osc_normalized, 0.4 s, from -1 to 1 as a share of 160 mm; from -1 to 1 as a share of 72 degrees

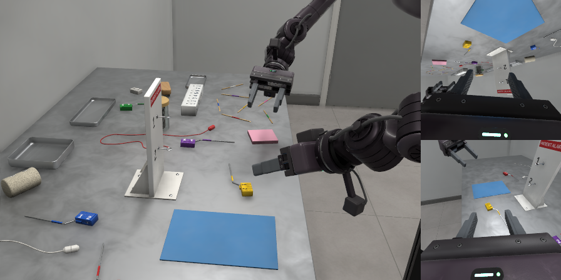R 386 -118 154, 22 90 -38, 97 -21 6, 56. L 372 231 172, 61 -56 -56, 75 63 19, 71. Base. Camera 435 913 563, 7 -89 -45, -100 -9 2

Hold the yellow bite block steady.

[0.194, 0.115, -0.040, -0.092, 0.027, 0.103, 0.29, 0.095, -0.308, -0.075, 0.122, 0.116, -0.144, -0.07, 0.000, 0.000, 0.000]
